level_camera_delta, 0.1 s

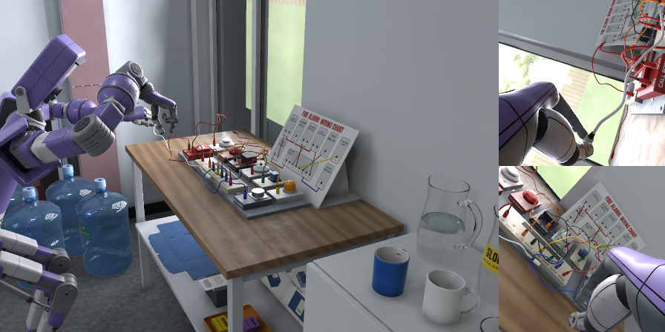R -279 485 1592, 12 97 -23, 88 0 47, 6, tips 15 32 125, 16 62 125, 7 43 74, -10 40 66. L -433 613 2112, 57 57 59, -79 57 22, 0, tips 16 -38 124, 16 -59 125, 7 -44 66, -10 -42 59. Base. Camera 1552, 0 36 93, 100 -1 0

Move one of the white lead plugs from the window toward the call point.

R500500500500500500501t500500500i500500500m500500500r500500499 L485528524497492511500t500494498i500505498m500500499r500500500 B500500500
